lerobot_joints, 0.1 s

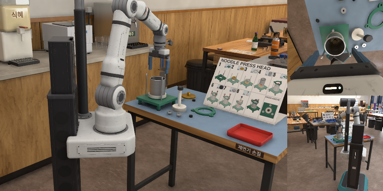R joints -53 11 106 0 63 11, 333 366 209, -1 0 -100, 67 -74 0, 109. Torso joints 392. Base. Camera 49 -1415 656, 11 94 -32, 99 -11 3
{"j1.pos": -53.1, "j2.pos": 10.7, "j3.pos": 106.4, "j4.pos": 0.3, "j5.pos": 63.2, "j6.pos": 11.0, "grip.pos": 99, "t1.pos": 391.6, "forward.pos": 0.0, "left.pos": 0.0, "turn_left.pos": 0.0}

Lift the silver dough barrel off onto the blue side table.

{"j1.pos": -53.3, "j2.pos": 11.7, "j3.pos": 107.8, "j4.pos": 0.3, "j5.pos": 60.9, "j6.pos": 11.1, "grip.pos": 99, "t1.pos": 391.6, "forward.pos": 0.3, "left.pos": 0.0, "turn_left.pos": 0.0}
